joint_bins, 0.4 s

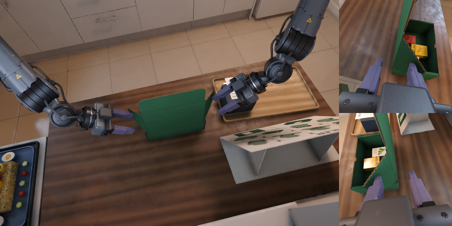R joints 75 42 -124 82 -8 34 46, 483 -137 975, -2 79 -61, 100 6 4, 50. L joints 69 52 -116 87 -13 30 42, 466 182 974, 6 -78 -62, -100 -5 -4, 50. Torso joints 611. Base. Camera 814 1 1594, -49 1 -87, 14 99 -7

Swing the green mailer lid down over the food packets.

125 120 132 139 129 109 133 137 125 119 129 139 132 109 135 135 129 128 128 128
